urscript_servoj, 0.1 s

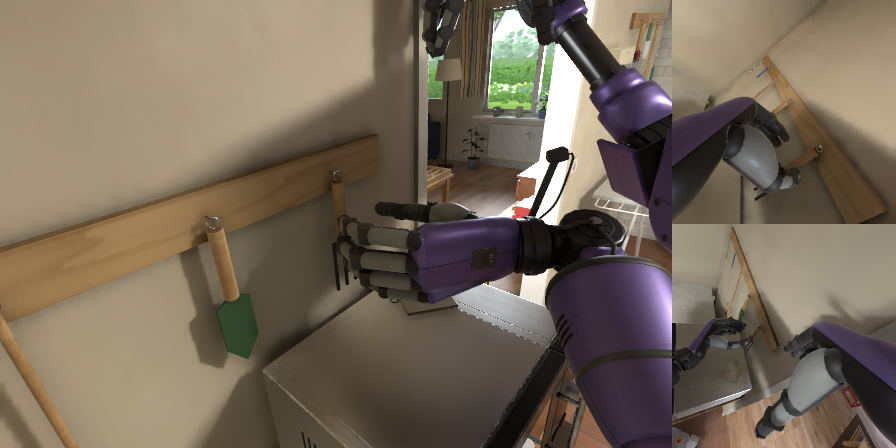R joints 155 41 -94 103 -67 99 -117, 509 -240 505, 0 0 -100, 100 0 0, 168, tips 26 -19 216, 37 182 218, 7 183 219, -22 184 213, -49 181 180. L joints 69 19 -73 125 -14 -93 161, 767 -59 232, 71 -70 0, -70 -71 0, 70, tips 26 -34 218, 36 -130 219, 7 -130 219, -22 -131 213, -48 -134 191. Torso joints 637. Camera 792 539 501, 5 -91 -42, -100 -2 -9
servoj([2.7020, 0.7196, -1.6378, 1.8058, -1.1737, 1.7249, -2.0359]) # right
rq_move(0) # right
set_thumb([0.026, -0.019, 0.216]) # right
set_index([0.037, 0.182, 0.218]) # right
set_middle([0.007, 0.183, 0.219]) # right
set_ring([-0.022, 0.184, 0.213]) # right
set_little([-0.049, 0.181, 0.180]) # right
servoj([1.1990, 0.3259, -1.2754, 2.1750, -0.2370, -1.6190, 2.8033]) # left
rq_move(148) # left
set_thumb([0.026, -0.034, 0.218]) # left
set_index([0.036, -0.130, 0.219]) # left
set_middle([0.007, -0.130, 0.219]) # left
set_ring([-0.022, -0.131, 0.213]) # left
set_little([-0.048, -0.134, 0.191]) # left
set_torso([0.637])

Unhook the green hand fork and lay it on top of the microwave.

servoj([2.7020, 0.7200, -1.6379, 1.8050, -1.1739, 1.7253, -2.0370]) # right
servoj([1.1900, 0.3125, -1.2659, 2.1607, -0.2442, -1.6123, 2.7920]) # left
rq_move(157) # left
set_thumb([0.026, -0.039, 0.218]) # left
set_index([0.036, -0.125, 0.219]) # left
set_middle([0.007, -0.126, 0.219]) # left
set_ring([-0.022, -0.126, 0.213]) # left
set_little([-0.048, -0.130, 0.191]) # left
